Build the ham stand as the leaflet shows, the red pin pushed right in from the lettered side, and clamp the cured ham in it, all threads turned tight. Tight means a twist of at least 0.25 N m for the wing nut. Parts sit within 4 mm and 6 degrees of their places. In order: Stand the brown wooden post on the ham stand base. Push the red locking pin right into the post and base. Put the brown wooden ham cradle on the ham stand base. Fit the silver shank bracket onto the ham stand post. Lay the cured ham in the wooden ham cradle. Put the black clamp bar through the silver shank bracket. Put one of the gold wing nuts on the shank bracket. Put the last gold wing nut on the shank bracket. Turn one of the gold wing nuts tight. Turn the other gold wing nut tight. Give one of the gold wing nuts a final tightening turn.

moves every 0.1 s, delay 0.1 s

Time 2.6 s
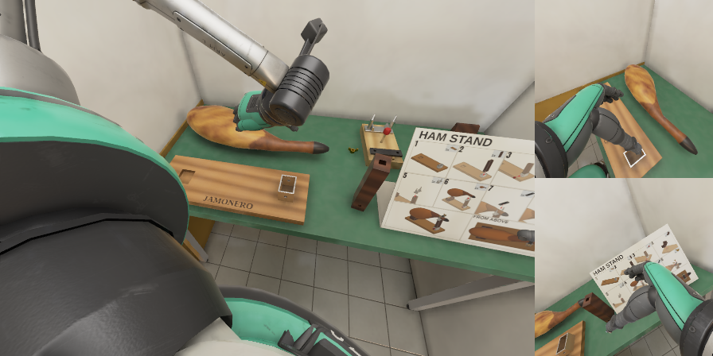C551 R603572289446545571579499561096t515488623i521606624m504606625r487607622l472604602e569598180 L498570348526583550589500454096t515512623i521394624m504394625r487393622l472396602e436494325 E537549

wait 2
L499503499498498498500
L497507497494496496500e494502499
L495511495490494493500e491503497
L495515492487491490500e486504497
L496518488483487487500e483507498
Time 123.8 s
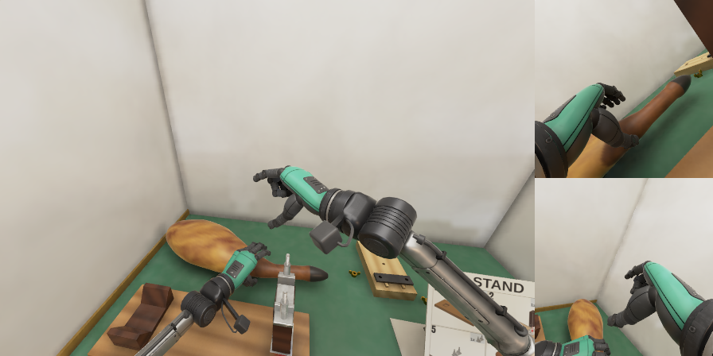C527 R499556338439566545468428562059t516497624i515597626m506544574r490540566l479539560e597589265 L494632361541571558460571442076t515498624i521408625m504407625r487407622l473410609e418603251 E496524

L501500501
L503504504
L504508507
L506512510
L507514511
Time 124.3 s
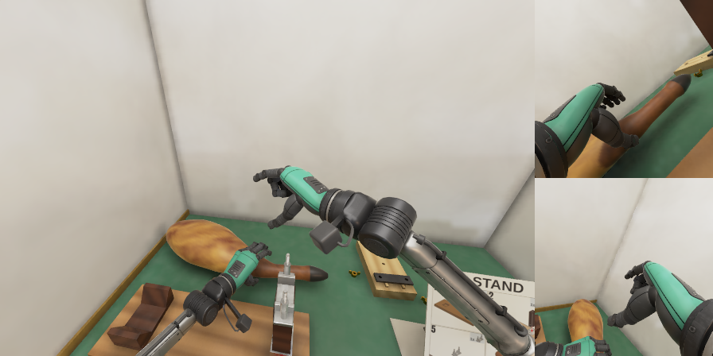C527 R499556338439566545468428562059t516497624i515597626m506544574r490540566l479539560e597589265 L495635363540571558460571442076t515498624i521408625m504407625r487407622l473410609e420602254 E496524

L509515512
L508515512
L508515513
L508515512
L507512510
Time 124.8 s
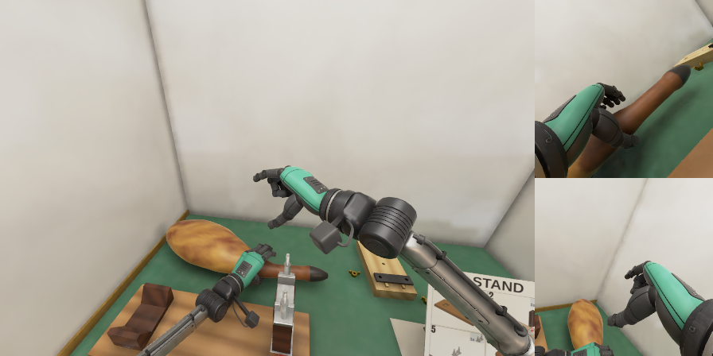C527 R499556338439566545468428562059t516497624i515597626m506544574r490540566l479539560e597589265 L500643369541571558460571442076t515498624i521408625m504407625r487407622l473410609e426599263 E496524

L505509508
L503505505
hold
hold
hold
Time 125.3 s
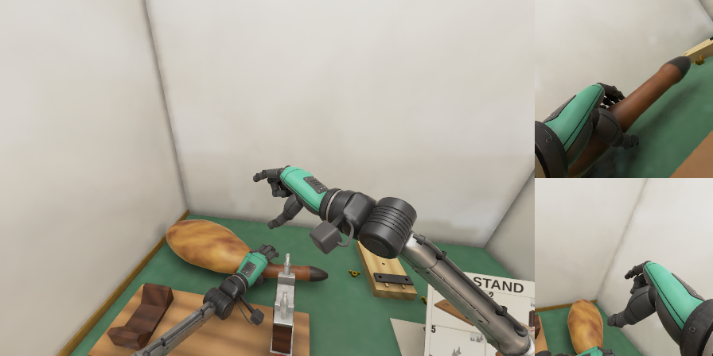C527 R498556338439566545468428562059t516497624i515597626m506544574r490540566l479539560e597589265 L502646372541571558460571442076t515498624i521408625m504407625r487407622l473410609e429598267 E496524

Lt500496500i500504500m500503500r500502500l499502500
L499501500t500494500i500506500m500505500r500505500l499504500
Lt500494500i500506500m500505500l500503500
L500501499t500494500i500506500m500505500r500505500
L500501499t500495500i500506500m500505500r500505500
Lt499500500i500506500m500505500r500505500l499493498
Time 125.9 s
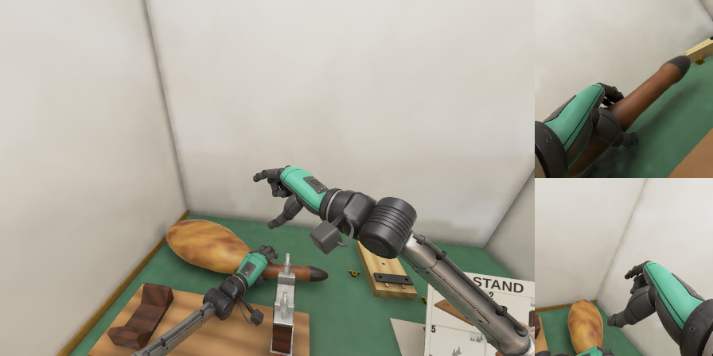C527 R499556338439566545468428562059t516497624i515597626m506544574r490540566l479539560e597589265 L502647372541571558460571442062t515492624i521416625m504414625r487413622l474417611e429598266 E496524

L500502500t500502500i500505500m500505500r500505500
L500502500i500505500m500505500r500505500
L500501500i500505500m500505500r500505500
L500501500i500505500m500505500r500505500
L500502500501499500500i500504500m500505500r500505500
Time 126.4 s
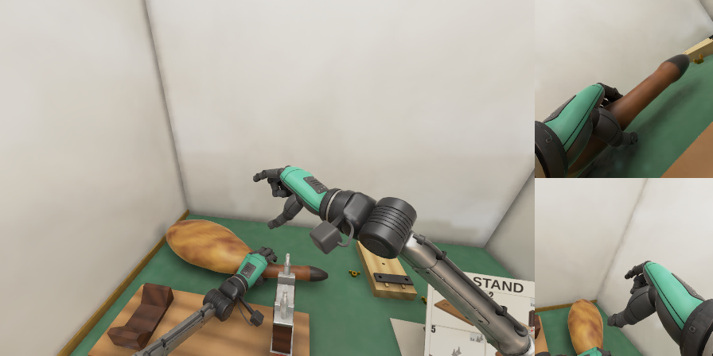C527 R499556338439566545468428562059t516497624i515597626m506544574r490540566l479539560e597589265 L502647372541571558460571442055t515493624i521424625m504422625r487421622l473412610e429598267 E496524

Li500504500m500505500r500505500
L499501499500500500500i500504500m500505500r500505500
L499501499i500504500m500505500r500505500
Li500504500m500505500r500505500
Li500504500m500505500r500505500
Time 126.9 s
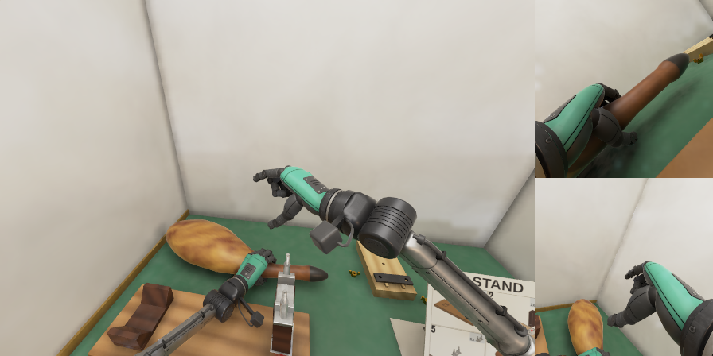C527 R499556338439566545468428562059t516497624i515597626m506544574r490540566l479539560e597589265 L502648372540571558460571442047t515492624i521431625m504429625r487428622l473411609e429598266 E496524

Li500499500m500505500r500505500
Lm500505500r500505500
Lm500505500r500505500
Lm500505500r500505500
Lm500505500r500505500
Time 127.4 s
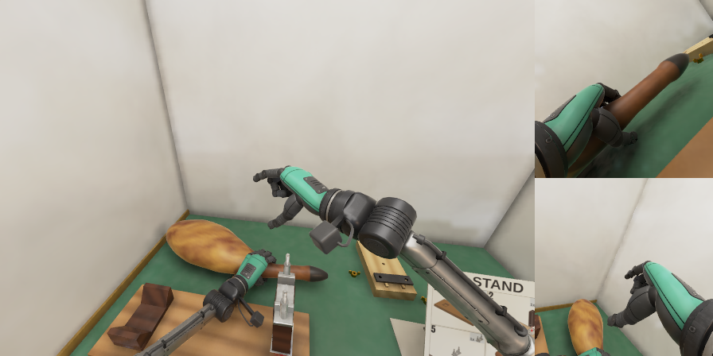C527 R499556338439566545468428562059t516497624i515597626m506544574r490540566l479539560e597589265 L502648372540571558459571442044t515492624i521430625m504437625r488436622l473411609e429598266 E496524

Lm500505500r500501500
Lm500505500
Lt500490500i500502500m500502499r500503499
Lt501475497i500510498m500505497r500504499l500499500
Lt503462492i499517495m500509495r500506498l500501500
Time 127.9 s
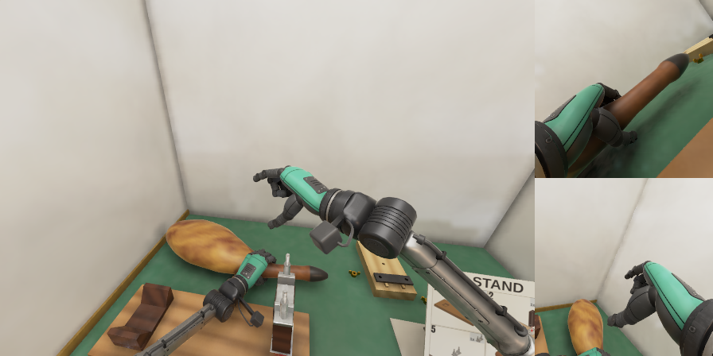C527 R498556338439566545468428562059t516497624i515597626m506544574r490540566l479539560e597589265 L502648372540571558459571442032t515484624i521432625m504442625r487437622l473411609e429598266 E496524

Lt503465490i499518494m500510495r501507497
Lt502468490i499520494m501515494r501508497l500503501
Lt501472491
Lm501515494l500501500
Ll501500500
hold
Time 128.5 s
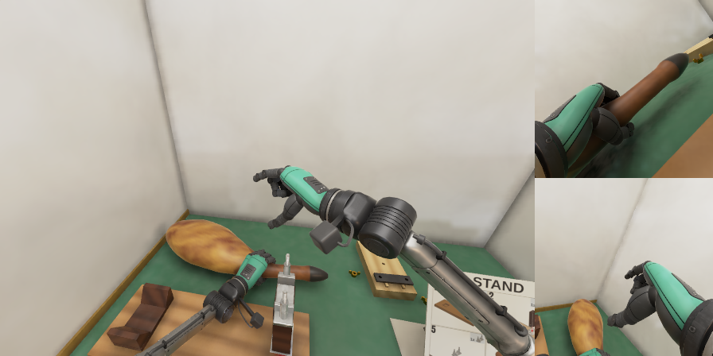C527 R498556338439566545468428562059t516497624i515597626m506544574r490540566l479539560e597589265 L502648372541570559460572443021t517476622i520436624m504444625r488439621l472412610e429598266 E496524

hold
R497497500502499499500 L500492500497499498500
R495494501504499497500 L500483500495499495500
R492490501507498495500 L502468501493500491500
R489488500510497494500 L503456500492500487500
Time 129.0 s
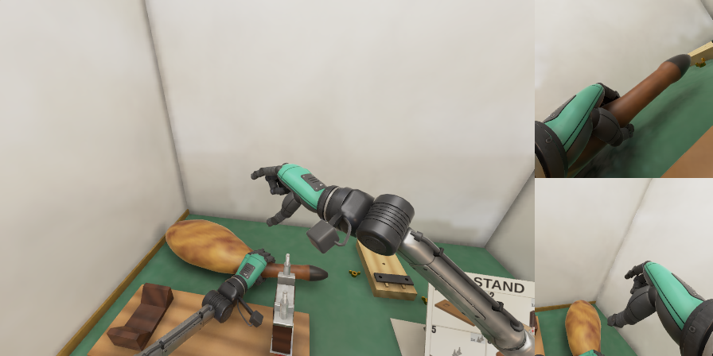C527 R497554339441566547464427558059t516497624i515597626m506544574r490540566l479539560e596587267 L502643371545569557465572440022t515478622i520437624m504445624r488439621l473411609e427598265 E496524

R487485500512496493500 L506451498492500486500
R487483500513496492500 L511448496493500487500t504468491m501510496r500503499
R488481500514496491500 L514442497494500487500
R488482500515495491500 L512443496494500487500
R487482500514495491500 L511440497495500486500
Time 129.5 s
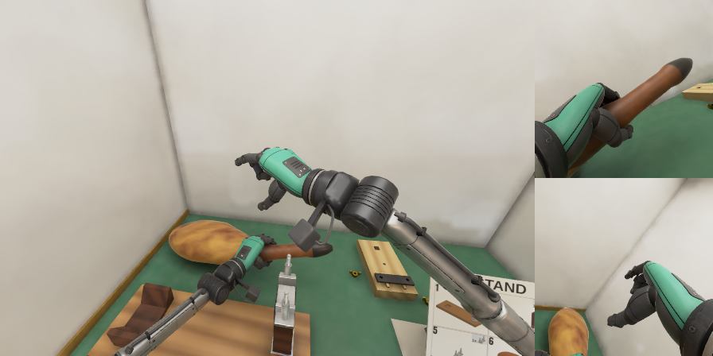C527 R490546341447562558449422537059t516497624i515597626m506544574r490540566l479539560e593582276 L504623370561562549482571432021t514478621i520439623m505446625r488440621l473410609e422598263 E496524

R486482500514496492500 L509436496495500486500
R485483500514496492500 L509437495495500486500
R486483500514495491500 L510438496496500486500
R487482499514495491500 L511442496496500486500
R488482500514496492500 L510441496496500486500e529509496
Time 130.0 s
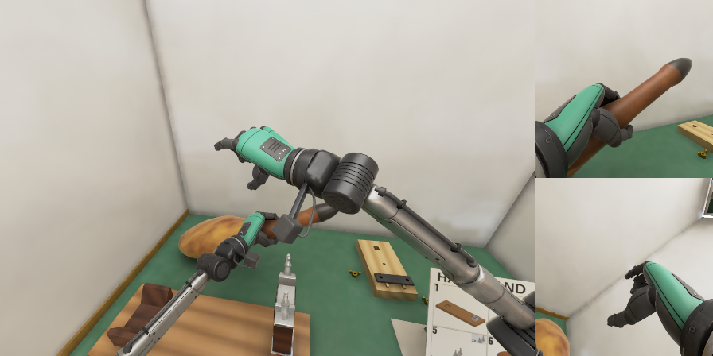C527 R483538343452555568434426513059t516497624i515597626m506544574r490540566l479539560e590573284 L508598369574551544499566425021t514478621i519439623m505446625r488440621l473411609e429602259 E496524

R487483500514496492500 L509441495496500486500e529507498
R486482499514495491500 L507440496496500485500e521501503
R486482499514495491500 L503439496496499484500e510496509
R486482499514495492500 L499441497495500483500e502493512
R486483500514496492500 L495442499495500483500e498491514
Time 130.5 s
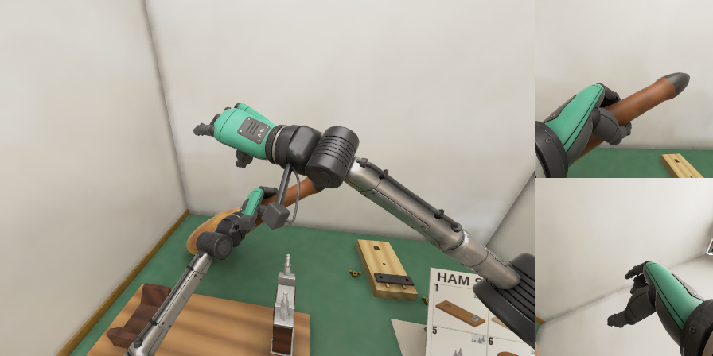C527 R475529345454545577423436491059t516497624i515597626m506544574r490540566l479539560e587563291 L510575369585533540517555418009t512471621i519442623m505453621r488442620l473411609e436603260 E496524

R488482500514496491500 L492442501495500482500e496490514
R488483499514495491500 L485447503495500482500e489488515
R487483499514495491500 L478452505495501482500e485488513
R486483500514495492500 L470458508495501482500e482487512
R486483500514496492500 L465463510494500482500e482488510
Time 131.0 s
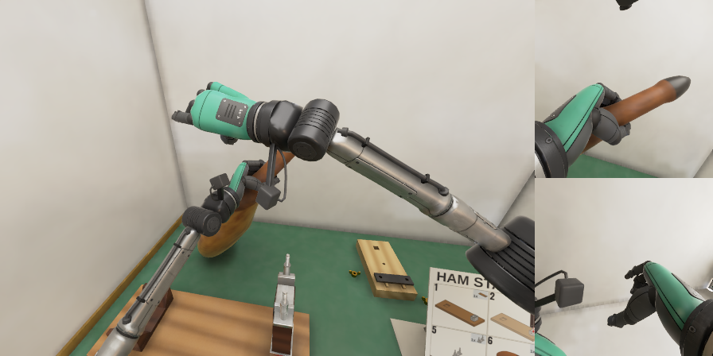C527 R468521348454532583416454471059t516497624i515597626m506544574r490540566l479539560e584551296 L500555374592510539532539413009t510472621i519442623m505453621r488442620l474409609e430598266 E496524

R487483500514496492500 L462469511494500483500e482489507
R488484500513496492500 L462474512495501483500e483490506
R490485500511496492500 L462480512495501483500e483490504
R491488500510497494500 L464485512494501483500i501512495m500501499r500502500l498502501e483491503
R494490500508497496500 L472490510495501485500e487492501
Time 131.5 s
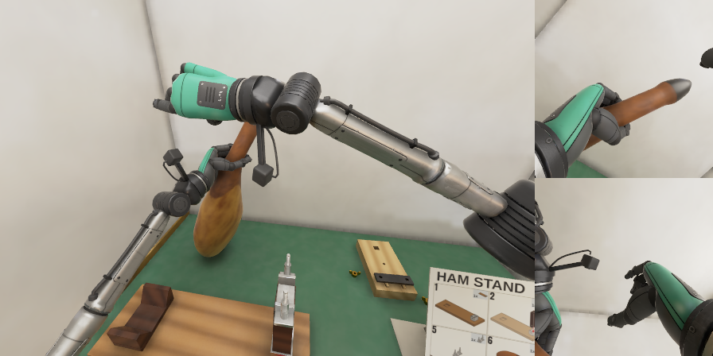C527 R462513350452520585413474457059t516497624i515597626m506544574r490540566l479539560e580539299 L481546381592493539539524411010t509472621i519442623m505453621r488443620l475408608e419592270 E496524

R496495500505498497500 L480496508496500487500e492496500
R498496500 L490500504e499500498
R499499500 L496502502e503504498
Le506506498
hold
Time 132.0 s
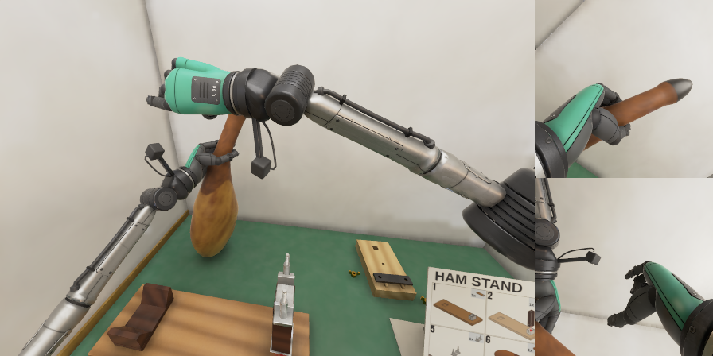C526 R461511350451518585413478455059t516497624i515597626m506544574r490540566l479539560e579537300 L475544383591490540541520411010t510472621i519442623m505453621r488444620l475407608e415589271 E496524

hold
hold
R498500501
R498501502
R498501502500500499500
hold
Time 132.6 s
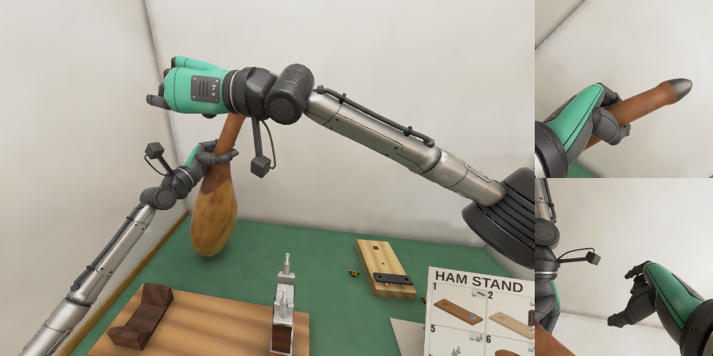C526 R460511350451518585413478455059t516497624i515597626m506544574r490540566l479539560e578537300 L475544383591490540541520411010t510472621i519442623m505453621r488444620l475407608e416589271 E496524

hold
Lt507473492r500501500l496503501
Rt499499500i501501500
Rt499498500i502503500m500500510r500500503
Rt500495499i504505499m498511531r499499521l502496510 Lt508472491i501511496r500501500l496505502
Rt500493499i505507499m498540547r497522548l499507535
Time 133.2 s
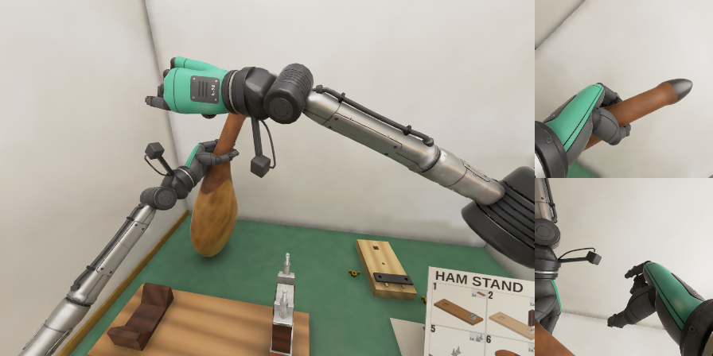C526 R460511350451518585413479455062t515495624i517600625m506544587r490539572l480538562e578537300 L475544383591490540541520411010t510473621i519442623m505453621r488445620l475407608e415589271 E496524

Rt500493499i504506499m498553540r496556551l495538547
Rm500549519r498560532l490564532
Rm500528503r500541508l494553509
Rm500513499r501520499l498528495
Rr500510499l501509496
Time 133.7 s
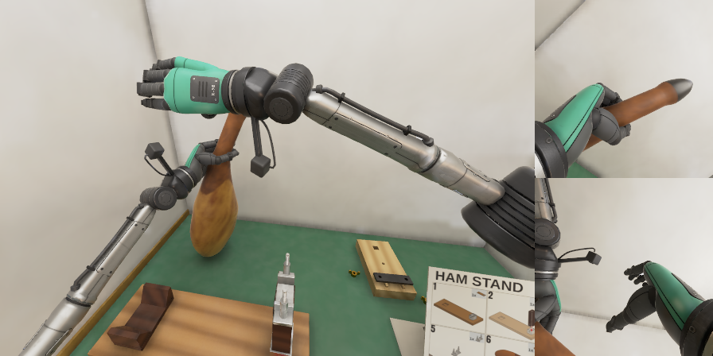C526 R460511350451518585413479455096t515488623i521604625m504604626r488601622l472598605e578537300 L475544383591490540541520411010t510473621i519442623m505453621r488446620l475408608e415589271 E496524

Rr500506499
Rl500503498 Lr500501500
Rl500502499 Lm499500500
hold
hold
Rl500501500 Lm500501500r500501500
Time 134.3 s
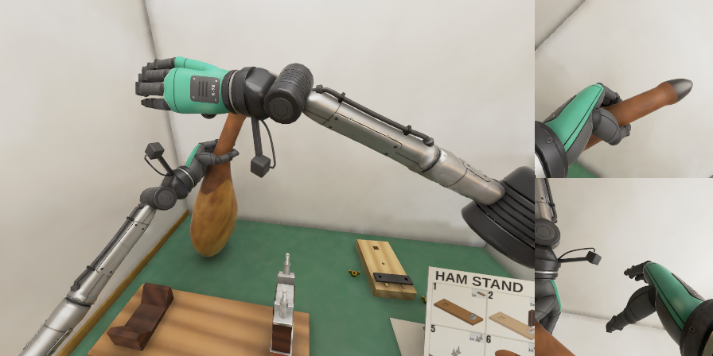C526 R460511350451518585413479455096t515488623i521604625m504606626r487607621l472603603e578537300 L475544383591490540541520411011t510473621i519442623m504453621r489446620l475408608e416589271 E496524

hold
Ll495504501
Rl500501500 Lr500501500
hold
hold
hold
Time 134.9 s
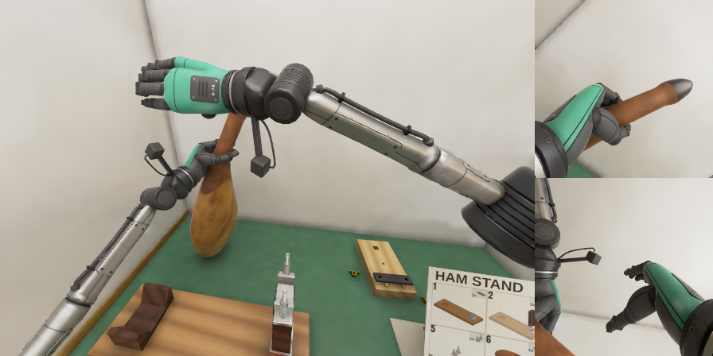C526 R460511350451518585413479455096t515488623i521604625m504606626r487607621l472604602e578537300 L475544383591490540541520411011t510473622i519442623m504453621r489447620l475408608e415589271 E496524

hold
L499502501497501492500
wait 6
Lt507471490r499501499l494504501
hold
hold
hold
hold
R504502505501501502500t500509502i500494501m500495500r500494500l500496502 L499503502497501494500
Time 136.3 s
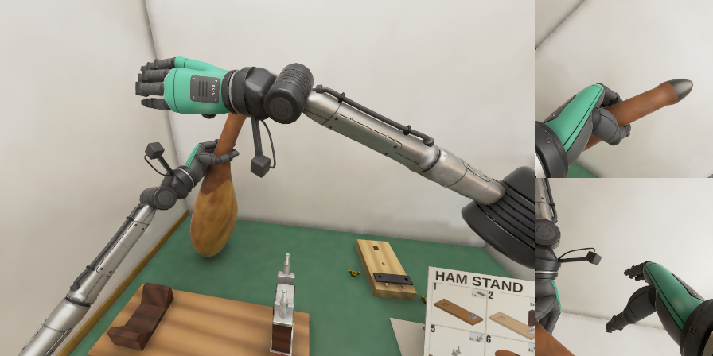C526 R460511350451518585413479455096t515488623i521604625m504606626r487607621l472605602e578537300 L475544383591490539541520411011t510474621i519443623m504453621r488448619l474408608e415589271 E496524

R511505510502502504500i500490501m500489500r500489500l500492504 L499503502496500496500
R521509517504504507500t500508501m500489500r500489500l500492504 L499503502495499498500
R529512521506507509500t500505500i500499499m500496500r500495500 L500503502494499500500t506472490
R534518519505509511500i500500499m500498500r500498500 L499504502493499502500
R536521514503510513500t500507501i500498500m500498500 L498504502492498505500i500509496l496504501
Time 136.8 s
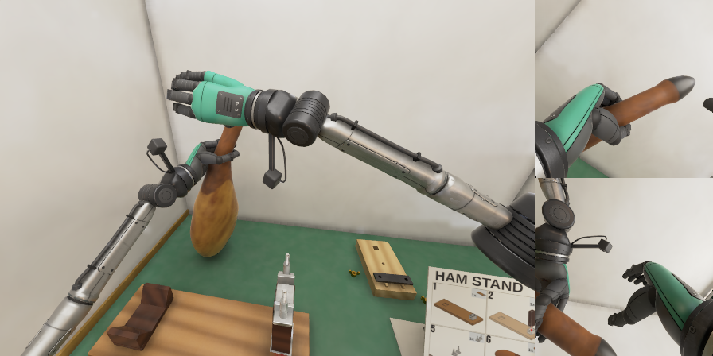C527 R472516358457506590413470461082t515499625i521596626m504596626r488596622l472596606e585550296 L476545383591497540540519410009t511473621i520444623m504453621r488448620l473408608e417589271 E496524

R533522511501511513500t500501500i500499500m500499500 L496504502492497506500t505472491r500501500
R528519512500511512500t500506501i500498501m500499500 L496503502493497506500i500507497l497504501
R513513520499507508500t500497500i500501500l501498501 L496503502493497506500i500505498m501501499
R499507527t500497499 L496503502493497506500i500504499r500503499l498504501
R492502526l500499501 L496503503494498504500t503474491
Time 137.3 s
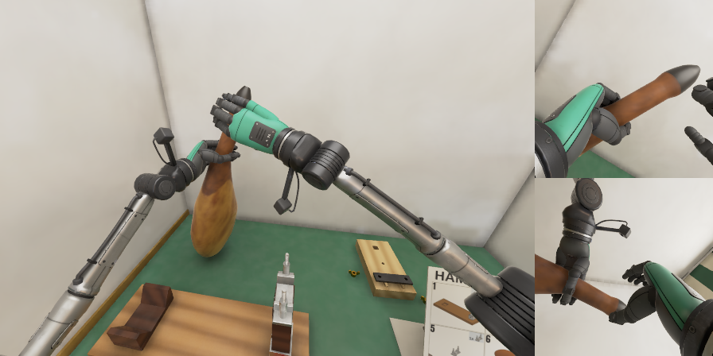C526 R484524367469500595415456472078t515501625i521594626m504594626r488595621l473594607e584570290 L477546384590512543540518410006t512471621i520447621m505454621r488446620l472409609e417588273 E496524

R493500518500501500500l500501500 L495503502495498503500r501505498l500503501
R496499509
Lt501475492m499500501
R498500500 L496502502t501477492
Lm500501500l500504501
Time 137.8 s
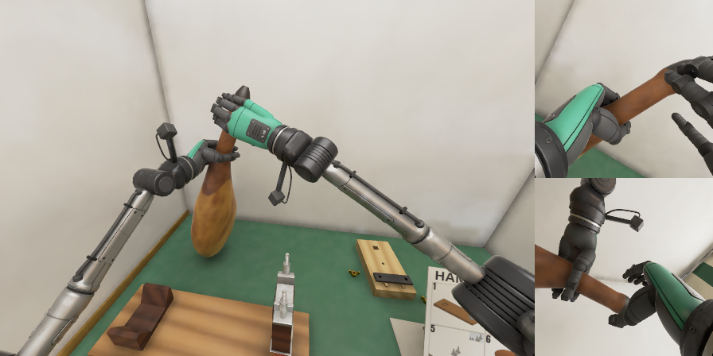C526 R482524371470500595414456473080t515499624i521594626m504594626r488595621l473595607e582568292 L477546384589515543540517410005t512469620i520447621m504453622r488445621l473408608e417588274 E496524

Lt501477492m500503498
Li500503499l501504501
R497500503500499500500t500505501i500497500m500495500r500495500l500497501 Lt500477492m500502499
R494500509501498499500 Lr500506497
R492500516501497499500t500505500i500497500
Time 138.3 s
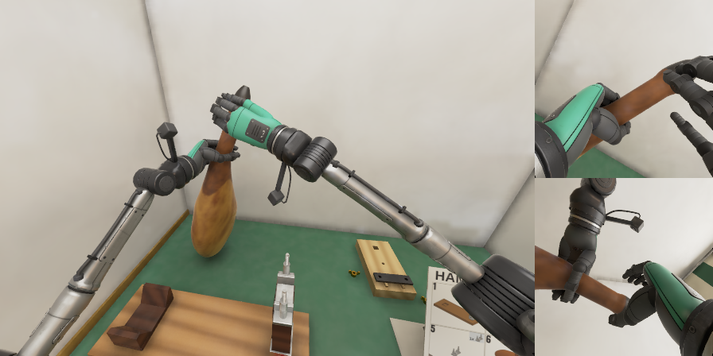C526 R481524373469499595415456472074t515502625i521592626m504590626r488591621l473593608e581566293 L477546384589515543540517410005t512470620i520447621m504454621r488446620l474409608e417588274 E496524

R491501521501496499500t500500499i500501500m500500499l500499501
R490501523501496499500t500507500i500497500m500498499 Lt499477492
R490500523501496499500t500501500i500499500m500500499 Lr501505498l501504501
R490500522501496499500t500506500m500498500 Li500502499
R491500522501496499500t500497500i501499500m500501501
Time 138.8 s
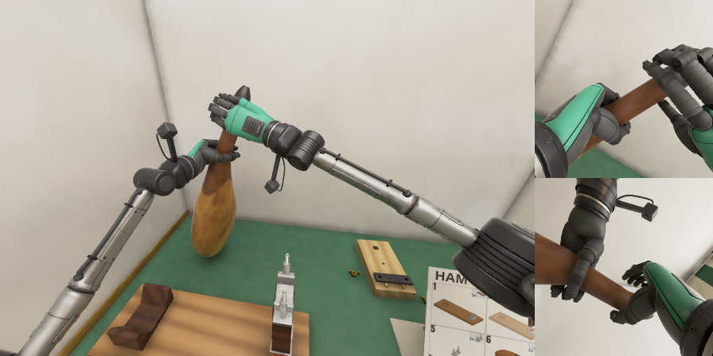C527 R477524384462498593416458465068t515507625i520590626m504589625r488590621l473590609e579551298 L477546384589515543540517410005t512470620i520447621m504454621r489446620l474409608e418588274 E496524

R491500521501496499500 Lt499477492l501503501
R492500518 Li500502500m500502499
R494500512500498500500
Lt498477492r500505498
Li500503499m500502498
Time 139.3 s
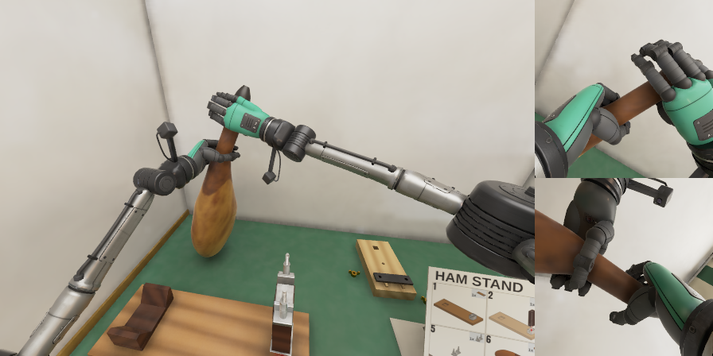C526 R474524391458497591418458461070t515504625i521589626m504590626r488590621l473590609e575541301 L477546384589515543540517410005t511469620i520446622m504454621r489446620l475408608e418588274 E496524

Ll501503501
R499500501 Lt499478493
Rt500504500i500497500m500495500r500495500l500496500 Ll501503501
Rl500496500
Rt500504500i500496500m500495500r500495500 Lm501502499r500506497
Rt500504500i500496500m500495500r500495500l499501499 Lt499477492
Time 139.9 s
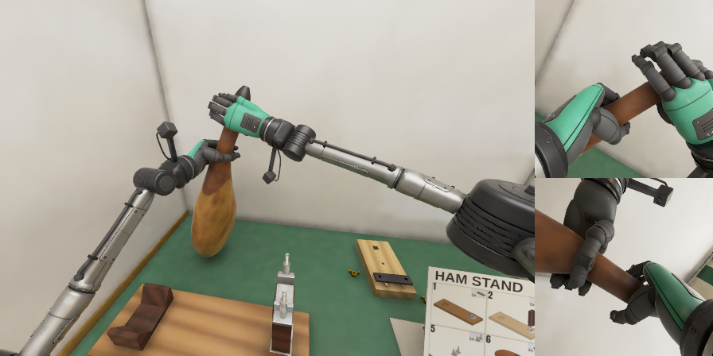C526 R474524392458497591418458461063t515508625i521586626m504585626r488585621l474583611e575541301 L477546384589515543541516410005t511470620i520446622m504454621r488446620l474408608e418588274 E496524

Rt500504500i500496500m500495500r500495500l499503498 Ll501503501
Rt500504500i500496500m500495500r500495500 Lm500501500r500505498
Rt500504500i500496500m500495500r500495500l499508498 Lm500500501
Rt500504500i500495500m500494500r500495500
Rt500504500i500495500m500494500r500495500 Lm500501499r501505498
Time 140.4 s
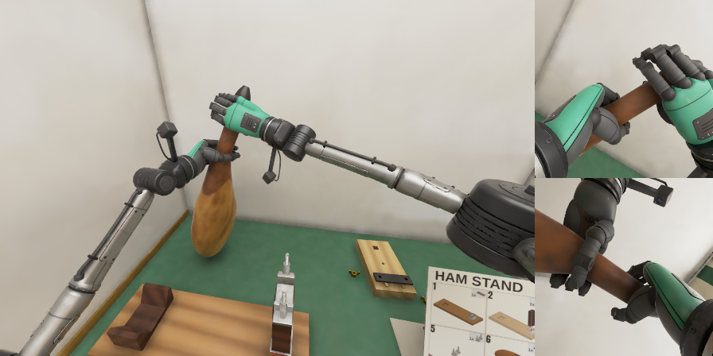C526 R474524391458497591418458461050t515513625i521580626m504577626r488578622l473588610e574541301 L477546384589515543541516410005t511469620i520446622m505453622r488446619l474408608e418588274 E496524

Rt500504500i500495500m500494500r500495500 Lt498478492l502503501
Rt500504500i500494500m500494500r500495500
Rt500504500i500494500m500494500r500495500
Rt500504500i500494500m500494500r500495500 Lt498478493l501503501
Rt500504500i500494500m500494500r500495500 Li500502499
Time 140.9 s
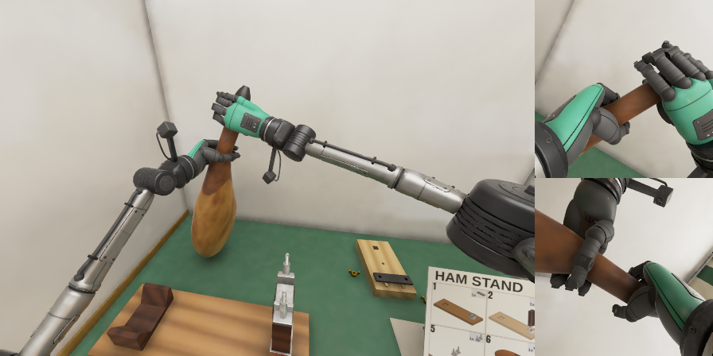C526 R474524391458497591418458461035t515519625i521571626m504567626r488570622l473590609e575541301 L477546384589515543541516410005t510469620i520446622m505453621r489445619l475407608e418588274 E496524

Rt500504500i500493500m500494500r500495500
Rt500505500i500493500m500494500r500495500
Rt500505500i500493500m500494500r500495500
Rt499500500i500493500m500494500r500495500 Ll501503501
Rt500499500i500493500m500494500r500495500
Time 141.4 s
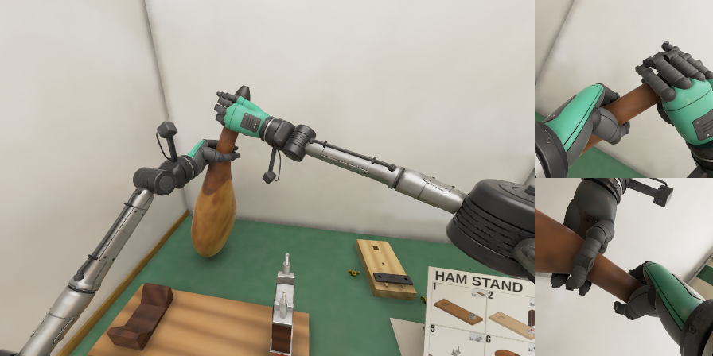C526 R474524392458497591418458461020t515524625i521561626m504558626r488562622l472590609e575541301 L477546384589515543541516410005t510469621i520446622m505453621r489445619l475407608e418588274 E496524

Ri500493500m500494500r500495500
Ri500493499m500494499r500495500
Rt500505499i499497499m500499499r500493500 Lr500506497
Rt501518495i499492496m500497497r500491500
Rt503532489i499487493m500495496l500499500
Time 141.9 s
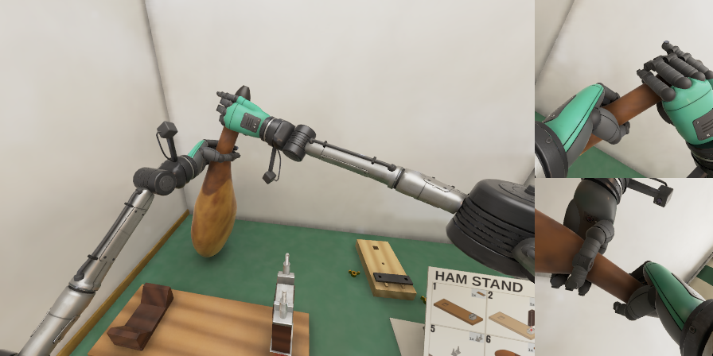C526 R474524392458497591418458461009t515527624i521552625m504552624r488553622l472590609e574541301 L477546384589515543541516410005t510469621i520446622m505453621r488445619l475407608e418588274 E496524

Rt504536485i499483491m501492496l500498501 Li500502500r500505498
Rt503527488r501494497
Rt502524490r501493496l500498501
Rt503523491 Li500503499
Rt503523490r501497498l501500500
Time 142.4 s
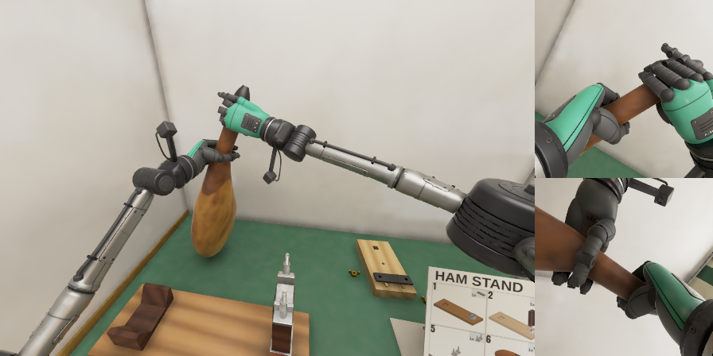C526 R475524392458497591418459460000t516536621i520547622m505545621r488547620l472588610e574541301 L477546384589515543541516410005t510469620i520445622m505453621r488446619l474407608e418588274 E496524

Rt503524490r500498499
hold
Lm500502499
hold
R497497499499500498500 L496502502498499500500
R496494499499500496500 L497499502497499498500
R496490500498501494500 L499495502497499495500
R495485499497501493500 L501492501496499493500i500502499
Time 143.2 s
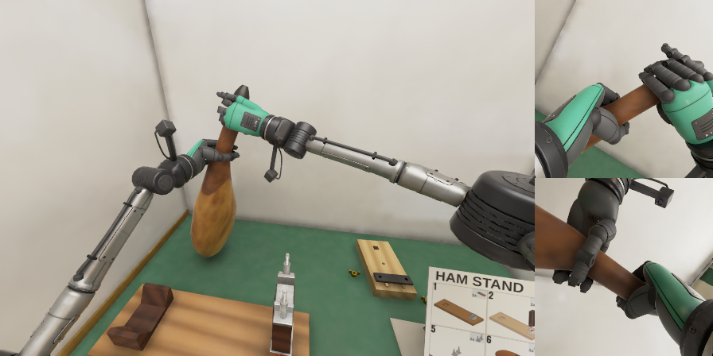C527 R474524392457501590416462461000t517536621i520547622m505545621r488546619l472588610e575536300 L476545384589513543541513410004t508469620i520446622m505454621r488445619l474406607e419588273 E496524

R495481498496501491500 L504489498496499491500t501478493m500501500l501504501
R496478495496500491500t502526488 L507486496496500490500t503478493l501504502
R497475493497500491500 L510483494496500489500i500501500l500504502
R497474491497500490500i500488494r500500501 L512480493496500488500t507477493l500504502
R499470491497501491500 L513476492496501489500t509478493l500505502
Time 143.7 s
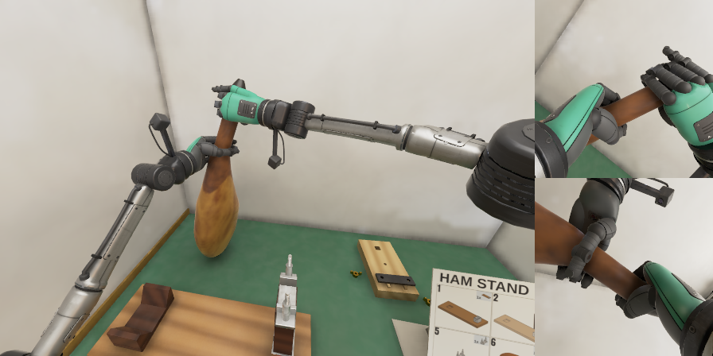C527 R473521393458512590411473463000t520538620i520548622m505544621r488545619l472588610e571519297 L477541384590503544544501410005t503469620i520445622m505454621r488445619l474401605e424589273 E496524

R500462490497501492500 L512471493497501491500i500502499m500501499l500507503
R500456490497500494500r500499500 L508464494498500494500t512474491i500504499m500503499r501505498l503505502e507488512
R500449490 L503460495t512475491i500510498m500507499r500498502l504501500e501482515
R503440489499501499500 L500456495m500508498l503502500e495477516
R504436485r500501500 L499454493501500500500t512475490i500513496m501509497l497501501e493475516
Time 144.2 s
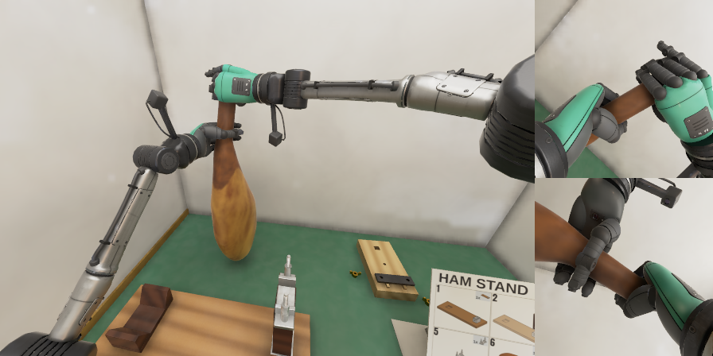C527 R471509394460517590409479464000t522538620i519549622m505544621r488546620l472588610e563504291 L481528383590496543543493410000t508465620i520445624m504455623r489448619l476405607e427584277 E496524

R504435484e483474485 L497454493t511473489i500514494r500499501l497502501
R503437485r501499499 L495455494t509474490i500516493l498503501
R503445487 L496462495l500501501
R503453488e488487492 L497470495i499514494r500501500l500505502
R504462487e492492495 L500478493
